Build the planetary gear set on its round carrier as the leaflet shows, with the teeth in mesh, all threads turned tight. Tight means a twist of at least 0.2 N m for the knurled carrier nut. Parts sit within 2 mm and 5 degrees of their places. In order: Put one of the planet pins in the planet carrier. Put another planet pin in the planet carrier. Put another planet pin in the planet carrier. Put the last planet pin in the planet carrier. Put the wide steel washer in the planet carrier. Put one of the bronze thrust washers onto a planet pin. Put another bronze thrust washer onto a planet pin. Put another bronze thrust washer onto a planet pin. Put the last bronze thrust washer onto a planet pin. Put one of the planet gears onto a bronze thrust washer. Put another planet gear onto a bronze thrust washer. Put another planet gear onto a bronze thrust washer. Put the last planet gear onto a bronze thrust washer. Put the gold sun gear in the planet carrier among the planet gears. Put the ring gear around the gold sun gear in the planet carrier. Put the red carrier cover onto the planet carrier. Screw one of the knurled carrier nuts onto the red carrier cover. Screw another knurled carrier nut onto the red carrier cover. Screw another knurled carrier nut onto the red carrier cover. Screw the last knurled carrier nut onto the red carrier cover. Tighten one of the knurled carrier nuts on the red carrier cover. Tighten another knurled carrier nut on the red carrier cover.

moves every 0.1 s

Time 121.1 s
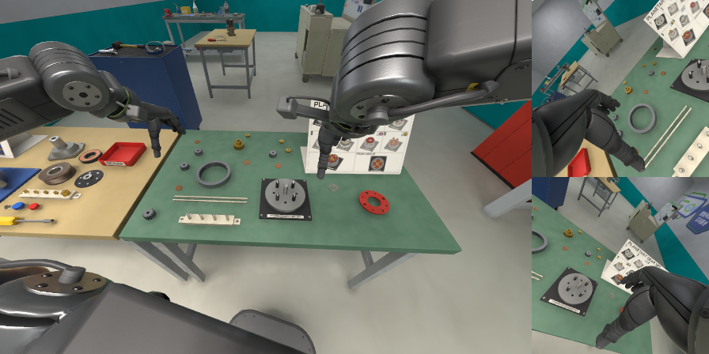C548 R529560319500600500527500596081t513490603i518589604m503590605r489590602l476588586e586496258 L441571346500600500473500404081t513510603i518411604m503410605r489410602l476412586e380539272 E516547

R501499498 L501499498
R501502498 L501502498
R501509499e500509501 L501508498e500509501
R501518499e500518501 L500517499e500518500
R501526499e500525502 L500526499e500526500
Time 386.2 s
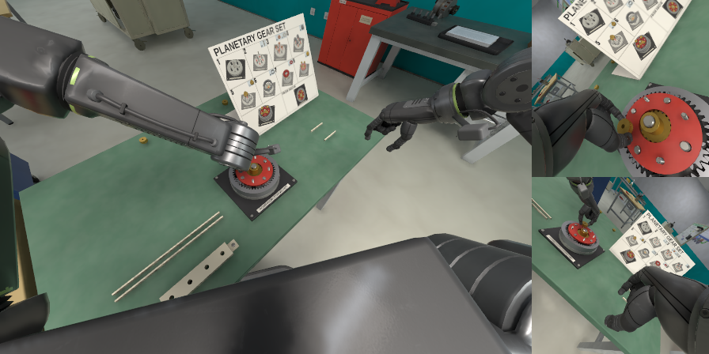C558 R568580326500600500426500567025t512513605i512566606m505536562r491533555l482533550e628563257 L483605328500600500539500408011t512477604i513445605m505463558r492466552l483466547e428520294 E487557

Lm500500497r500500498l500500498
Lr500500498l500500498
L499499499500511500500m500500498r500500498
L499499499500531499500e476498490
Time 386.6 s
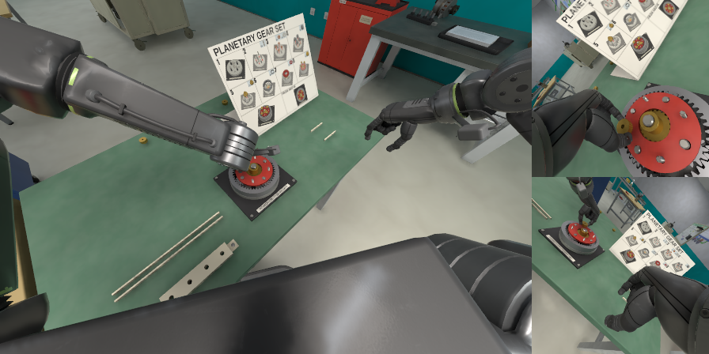C558 R568581327499600500426499567025t512513605i512566606m505536562r491533555l482533550e628563257 L482605328500600500532500405011t512477604i513445605m505463555r492466549l482466545e428520294 E487557

L499499499500549499500m500499498r499499498l500499498
L499499499500558499500e458498480
L499499499500561500500
L500500498500562500500e469500482
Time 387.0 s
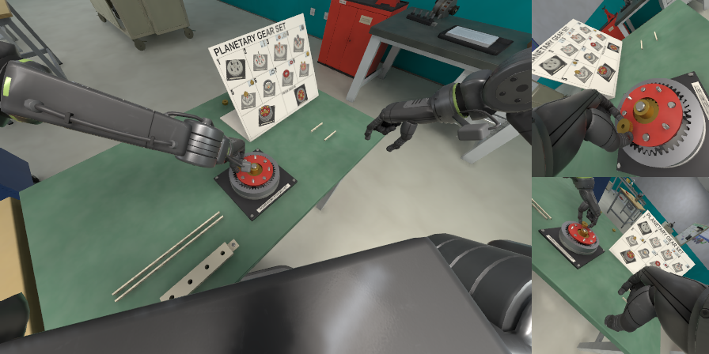C558 R568580327500600500426499567025t512513605i512566606m505536562r491533555l482533550e628563257 L483605328499600499465499406011t513477604i513445605m505463553r491465547l482465543e415519288 E487557

L500500498500557500500e476503487
L500499498500548499500t500487497m500500499r500499499e492496492
L499499499500539498500e498496497
L500499500501534498500
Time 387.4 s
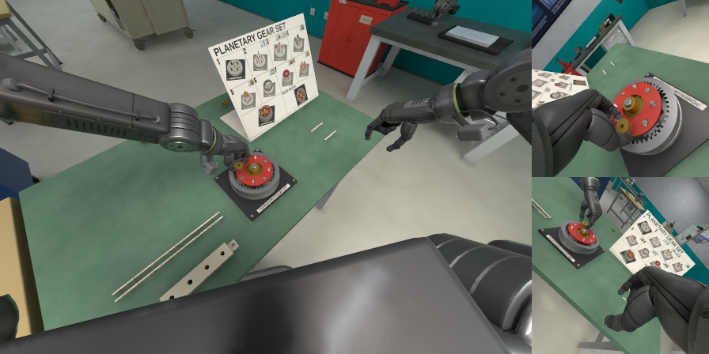C558 R568581326500600500426499567025t512513605i512566606m505536562r491533555l482533550e628564256 L483605327499600499419498441011t513477604i512444605m505463553r491465547l482465543e411518284 E488557

L500499500501538499500
L500499499500545499500
L499499499499553499500
L499499498499558499500e501557516
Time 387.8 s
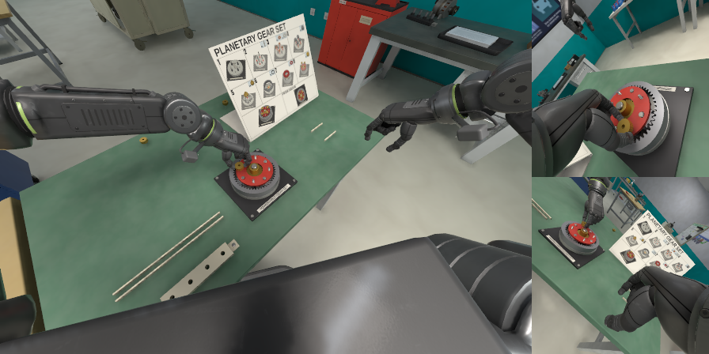C558 R568581327500600500426500567025t512513605i512566606m505536562r491533555l482533550e628564256 L483605328498600500400498491011t513477604i513445604m505463552r491464547l482465543e403537286 E488557

L500499498500561499500
L500499498500562499500e530527524
L500499498499551499500
L500499498499531499500t498486496r500499500
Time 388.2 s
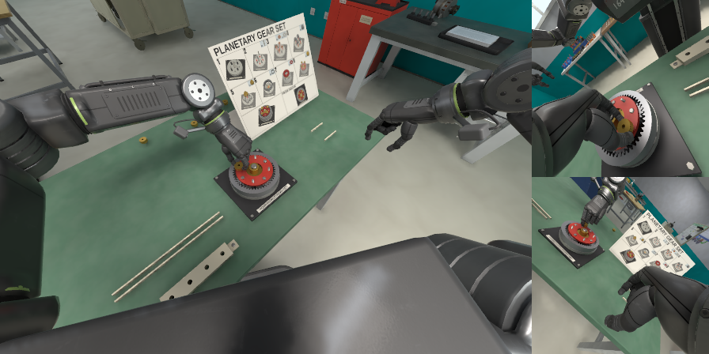C558 R568580326500600500426500567025t512513605i512566606m505536562r491533555l482533550e628563256 L483605327500600500417500556011t514478604i513445604m505463552r491464547l482465543e410548293 E487557

L500500498500502500500t499493498i501506498
L499500498500472501500t500499500i500499500r500501500e483493489
L499500498500452501500t500501500r500501500
L499499499500442500500t501501500i500498500e473475478
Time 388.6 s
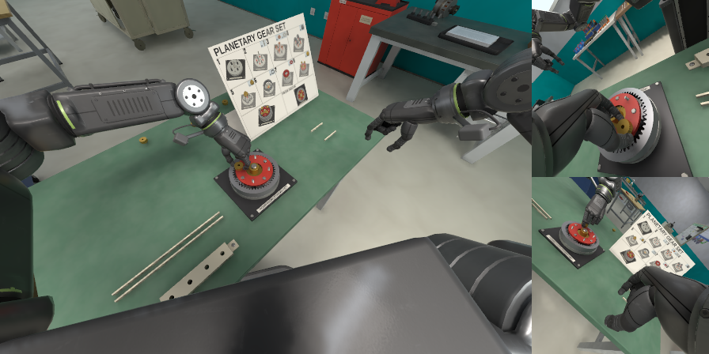C558 R568580326500600500426499567025t512513605i512566606m505536562r491533555l482533550e628564256 L483605327499600500403499526014t512480605i513443605m505463552r492465547l482465543e407547291 E487557

L500499500501440499500t501501500i500498500
L500499500501440499500i500499500e499441483
L500498499501447499500e523424488
L500498498500460499500i500501500e540422492
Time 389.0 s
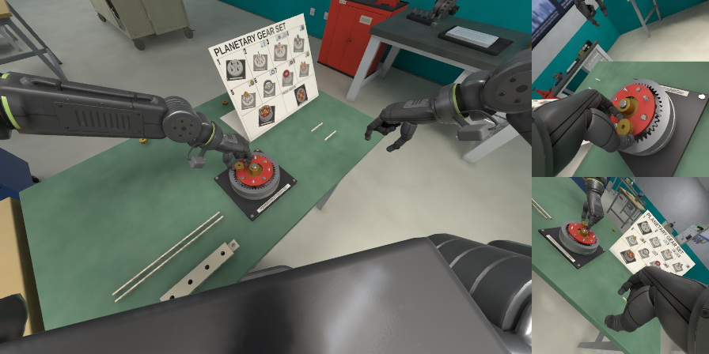C558 R568581326500600500426500567025t512513605i512566606m505536562r491533555l482533550e628564256 L483605328499600500409499458016t513481605i513442605m505463552r492465547l482465543e405529285 E488557

L499498498501472499500e549433493
L498499498500479500500e536458495
L498499497499481500500t501498499
L498499498499480500500
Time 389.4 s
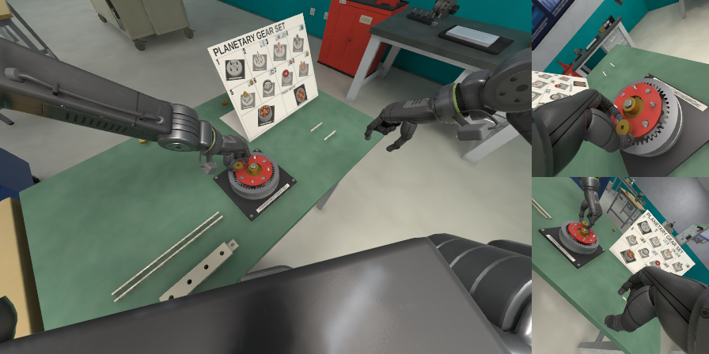C558 R568581327499600500426499567025t512513605i512566606m505536562r491533555l482533550e627563257 L482605327499600499424499435015t513480604i513443605m505463552r492465547l482465543e416512284 E487557

L498500499500475500500t501500500
L498499501501463500500t500501500
L499499500501450500500e500521513
L500498500502442500500
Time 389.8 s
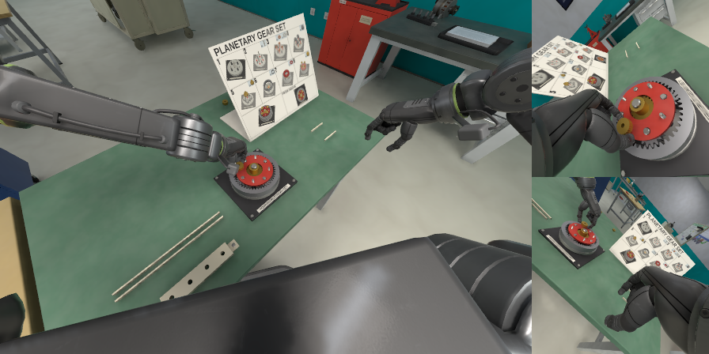C558 R568580327500600500426500567025t512513605i512566606m505536562r491533555l482533550e628563256 L483605327500600498462498408016t514481604i513442605m505463552r492465547l482465543e411521286 E487557

L500498500502439500500t499497500i500498500m500501510r500501509l500502507e534505522
L500499499501439500500t499496500
L499500498501445501500i500498501e546496518
L499500498500463501500t500498500i500501500r500500502
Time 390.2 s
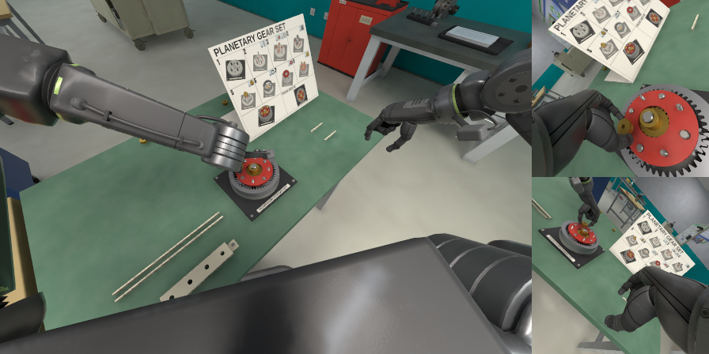C558 R568581327500600500426500567025t512513605i512566606m505536562r491533555l482533550e628563256 L482605328501600500530500405015t512479604i513440605m506464562r492466555l482467549e423523293 E487557

Lt501494499i501507499m500500499r500500499l501500500
Lt502488497i502512497m500500497r500500497l501500498
Lt502486496i502513497
Lt502485496i502512497m500500497l501500498
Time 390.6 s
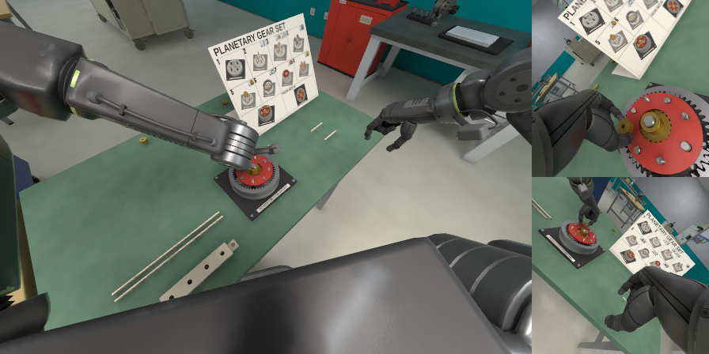C558 R568580327500600500426500567025t512513605i512566606m505536562r491533555l482533550e628563257 L482605328500600500539500408011t513477604i514444605m506464559r492466553l482467548e427522294 E487557

L500500499500506500500i501512497m500500497r500500498l500500498
L500500499500525500500t501486496r500500498e483497493
L500500499500544500500m500500497r500500498l500500498
L499499499500556500500r500500498e460498481
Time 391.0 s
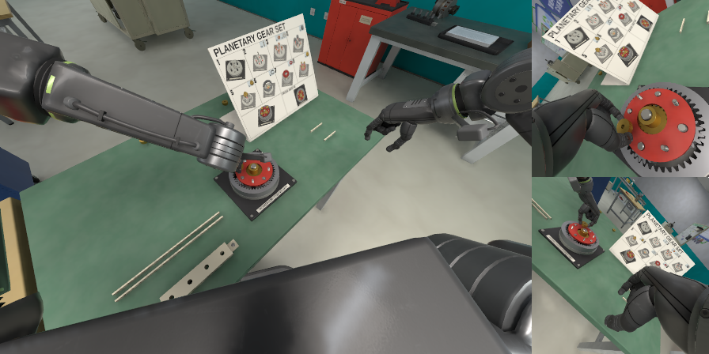C558 R568581327499600500426499567025t512513605i512566606m505536562r491533555l482533550e628563257 L482605328500600499506499400011t512477604i513444605m506464556r492466551l482467546e422521292 E487557

L499499499500560500500
L499500498500562499500m500500498r500500498l500499498e470494479
L500500498500558499500e480494484
L500499498500548499500
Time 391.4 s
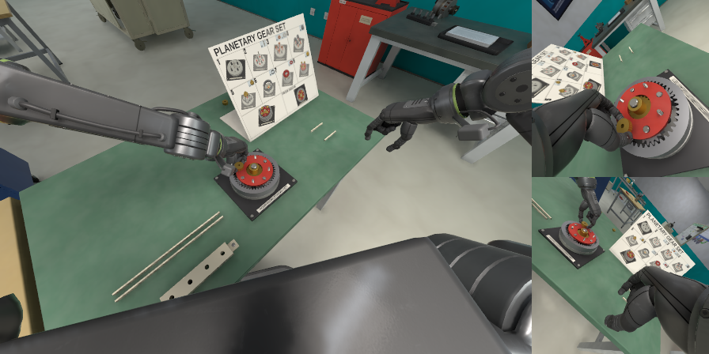C558 R568581327500600500426499567025t512513605i512566606m505536562r491533555l482533550e628563257 L483605327499600499439498421010t512477604i513444605m506464554r492466549l482466544e411519285 E487557

L500499498500537499500m500499499r500499499l500499499e510482495
L500499500500529499500e507489498
L500499500501526499500
L501499500501532499500
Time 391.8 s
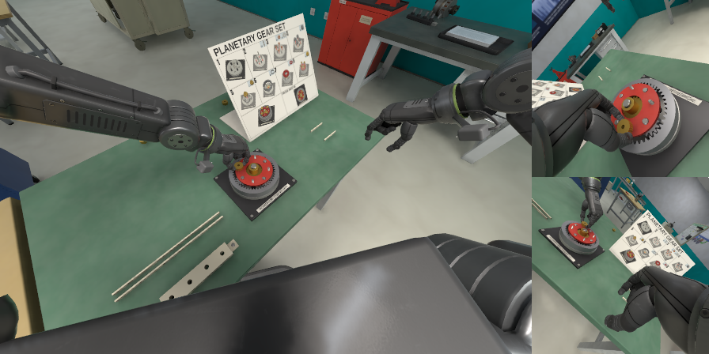C558 R568581327499600500426499567025t512513605i512566606m505536562r491533555l482533550e628564257 L483605328499600500414499448011t513478604i513445605m506463553r492465548l482465543e412517284 E487557

L500500499500541499500r499499499
L499500498499550499500e476572511
L499500498499557499500
L500499497499560499500
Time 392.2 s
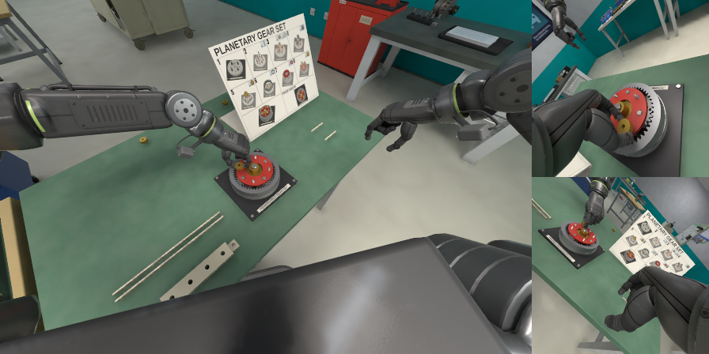C558 R568580327500600500426499567025t512513605i512566606m505536562r491533555l482533550e628563256 L483605328499600500400499506011t513478604i513445605m506463553r491465547l482465543e403540287 E487557

L500499498499562499500e526533523
L500499498499554499500
L500499498500535499500
L499499498500509500500t499491498i501507498
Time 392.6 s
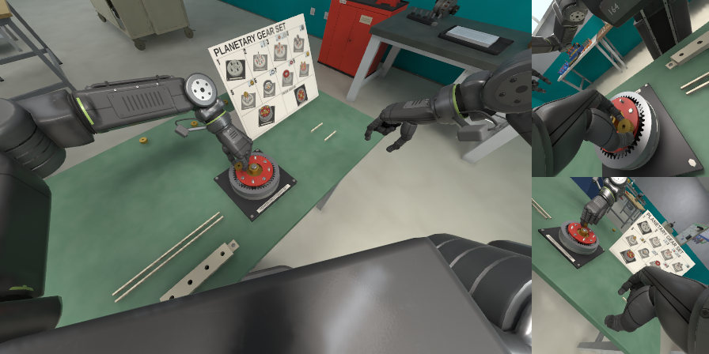C558 R568581326500600500426500567025t512513605i512566606m505536562r491533555l482533550e628564256 L483605327501600500419501558012t514478604i513445605m506463553r491465547l482465543e411549294 E487557

L499500498500478501500t499498500i500501500e486495491
L499500498500456501500t499500500i500499500
L499500498500443501500t500501500i500498500e473474478
L499499499500441500500t501501500i500498500
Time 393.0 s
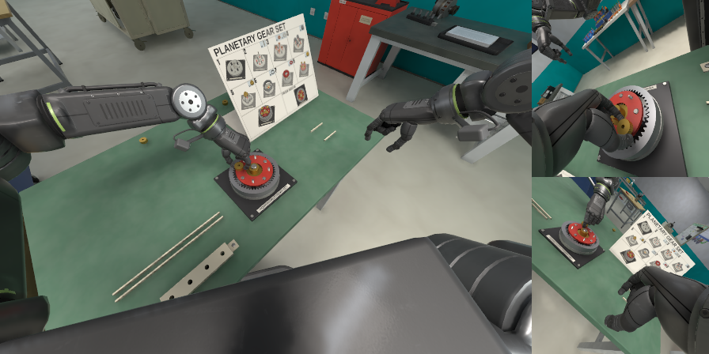C558 R568581326500600500426499567025t512513605i512566606m505536562r491533555l482533550e628563256 L483605327499600500401499511015t512480605i513443605m506463553r491465547l482465543e405545290 E487557

L499499499500442499500e494448482
L500498499501447499500
L500498498501460499500e529433492
L500498498501474499500e536442495
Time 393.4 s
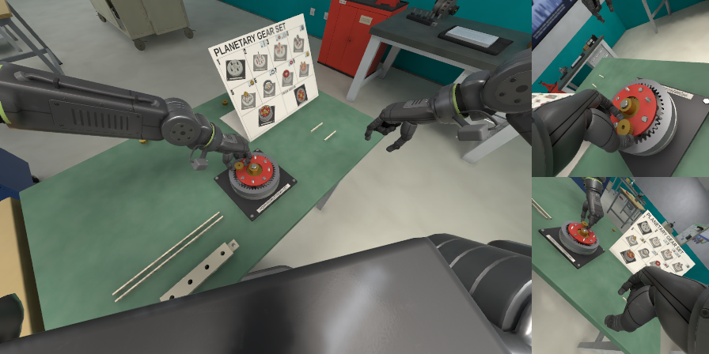C558 R568581327500600500426500567025t512513605i512566606m505536562r491533555l482533550e628564256 L483605328500600500411500454016t513481605i513443605m506463553r491465547l482465543e407524285 E487557

L499499498500483499500t501499499
L498499501501486500500e542459496
L498499499500488500500e536469496
L499499497499488500500t501499500e513489498
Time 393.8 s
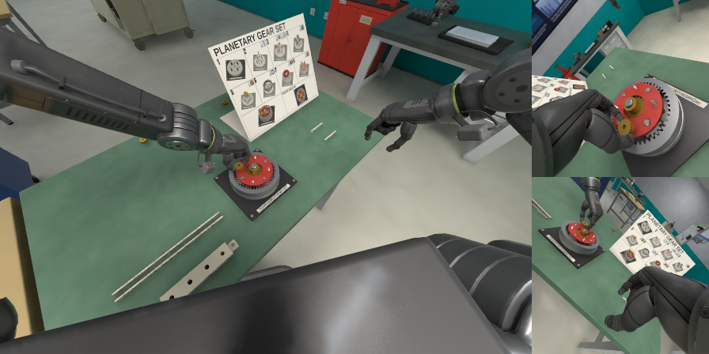C558 R568581327500600500426500567025t512513605i512566606m505536562r491533555l482533550e628563256 L483605328500600500420500440015t513481604i513443605m506463553r491465547l482465543e420509283 E488557

L500500496499488500500
L499500498500487500500
L498500500500487500500t500501500
L499500500500480500500t499501500m500501503r500500501l500500501
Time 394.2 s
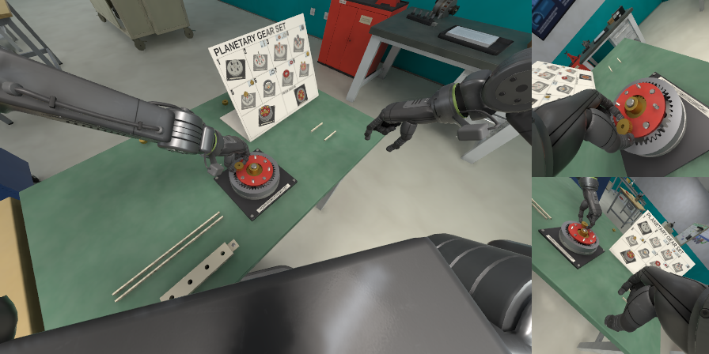C558 R568580327500600500426500567025t512513605i512566606m505536562r491533555l482533550e628563257 L483605327500600499431499428015t514480604i513442605m506463553r491465547l482465543e415514284 E488557

L500499499500464501500e490523509
L499499499501450500500m500500502e503520514
L499498500501442500500r500500501l500500501
L499499500501439500500t500496500i500498500m500500507r500501507l501502506e534505521
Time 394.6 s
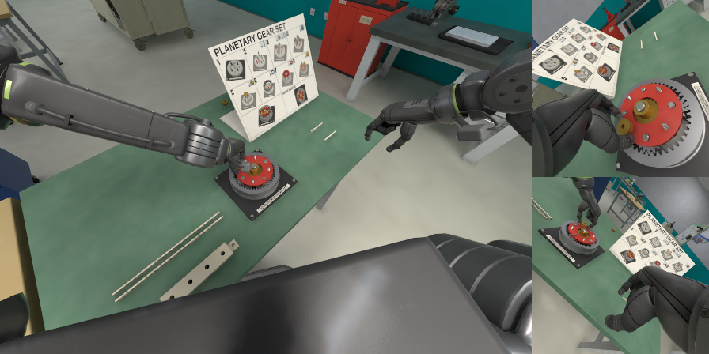C558 R568581327500600500426499567025t512513605i512566606m505536562r491533555l482533550e628564256 L483605328500600499483499401016t513481604i513442605m506463556r491465549l481465544e415520288 E487557

L499499499501438500500
L499500498501448501500e541501517
L499500498501468501500t500498500i500503500
Lt501494499i501508499m500500499r500500499l500500499
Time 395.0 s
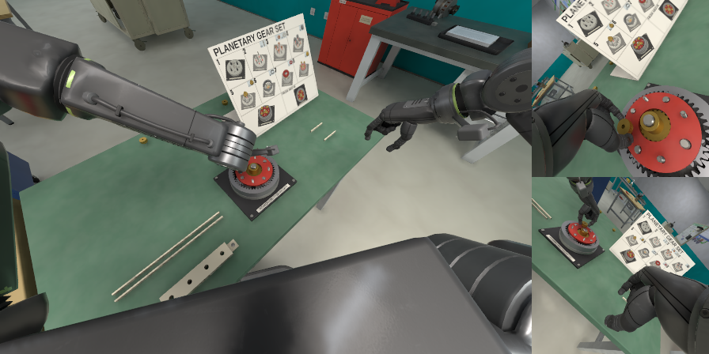C558 R568581327500600500426499567025t512513605i512566606m505536562r491533555l482533550e628563257 L482605328501600500537500407014t512479604i513442605m506464563r491466555l482467550e426521294 E487557

Lt501488497i501513497m500500497r500500498l500500498
L499499499t501486496i501513496l501500498
Lt501485496i501513496m500500497r500500498l501500498
L500499499500509500500i502512497m500500497r500500498l501500498
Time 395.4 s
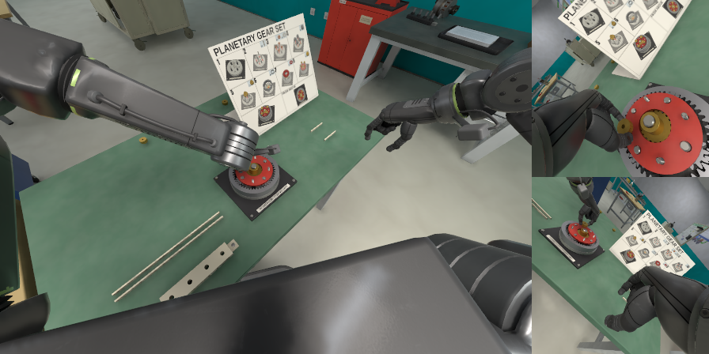C558 R568580327500600500426499567025t512513605i512566606m505536562r491533555l482533550e628563257 L482605328500600500538500408011t513478604i513444604m506464559r491466553l483467547e428521294 E487557

L500499499500529500500r500500498
L499499499500547500500m500500497r500500498l500500498e465499485
L499500498500558500500r500500498l500500498
L499500498500561500500e462497479
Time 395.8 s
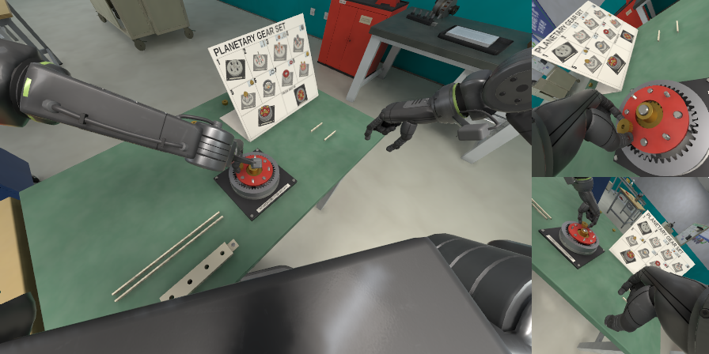C558 R568580327499600500426499567025t512513605i512566606m505536562r491533555l482533550e628563257 L483605328499600499484499401011t513478604i513444605m506464556r492466550l482467545e418521290 E487557

L499500498499562500500m500500498r500499498l500499498e468500481
L499499498500558499500e475502485
L500499498500549498500e489497491
L499499499500541498500i501514496m500499498r500499498l500499499e496500497
